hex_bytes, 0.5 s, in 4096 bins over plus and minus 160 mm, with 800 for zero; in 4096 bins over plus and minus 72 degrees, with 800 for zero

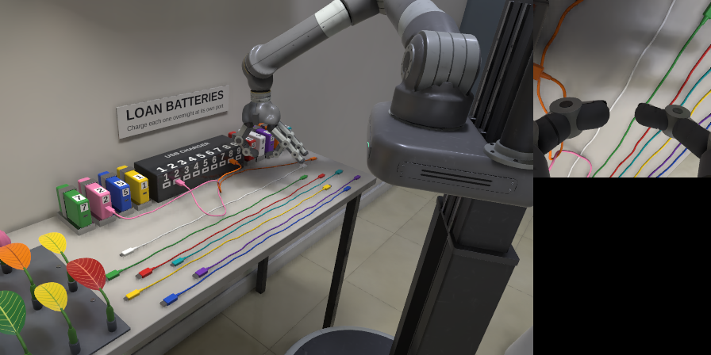R 27 512 1138, 10 99 -4, 96 -10 -24, 22, tips 0 -24 157, 30 125 157, 0 22 160, -30 125 157. Base. Camera 608, 4 46 89, 100 -8 0

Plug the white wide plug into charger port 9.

D0AB1F84B82D7E39BBDAD800800800800800800800800800800800800800800800
